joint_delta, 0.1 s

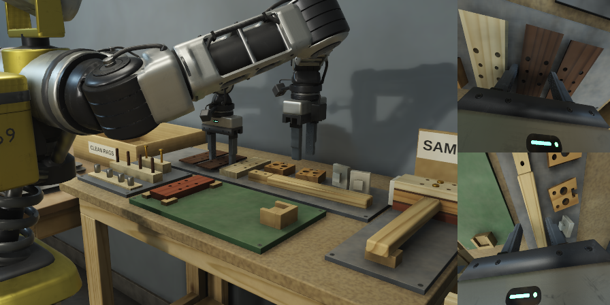R joints 114 31 -123 77 115 -76 126, 531 -202 964, 0 0 -100, 100 3 0, 48. L joints 92 11 -104 52 -80 80 -139, 574 88 889, 0 0 -100, 0 100 0, 64. Torso joints 386. Base. Camera -303 -725 1220, 72 65 -26, 67 -75 -1

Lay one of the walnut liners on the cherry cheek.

L501503500505499497503500 B500500500
